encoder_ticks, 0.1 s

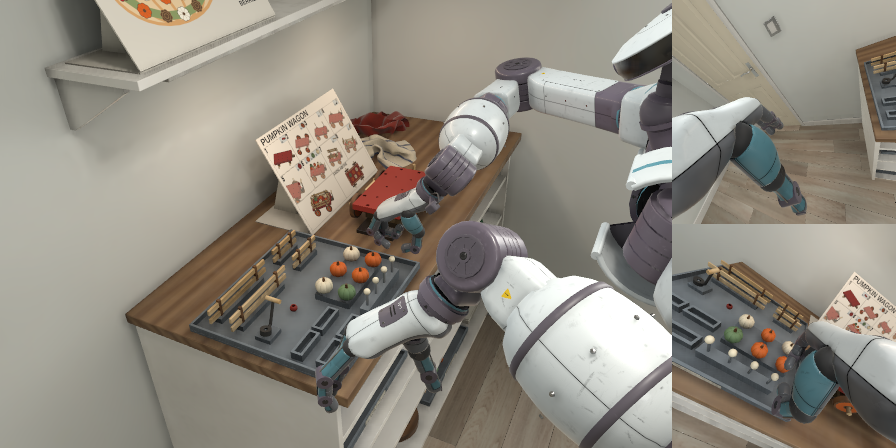R joints 109 36 -97 128 43 -87 94, 609 -4 92, 1 0 -100, 100 2 1, 14, tips 24 32 133, 26 79 135, 8 54 92. L joints 127 118 -82 144 69 -85 58, 379 538 268, 1 0 -100, -83 -56 -1, 119, tips 21 14 152, 30 -130 154, 6 -130 154. Torso joints 460. Base. Camera 119 1052 897, 44 -72 -53, -87 -49 -6
3293,2462,948,3499,2533,1063,3115,14,24,32,133,26,79,135,8,54,92,3490,3394,1113,3684,2839,1078,2707,119,21,14,152,30,-130,154,6,-130,154,460,0,0,2048

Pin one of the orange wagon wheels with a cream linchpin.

3294,2463,949,3498,2536,1065,3113,10,24,35,133,26,79,135,9,54,93,3490,3395,1113,3684,2839,1079,2706,119,21,14,152,30,-130,154,6,-130,154,460,0,0,2048
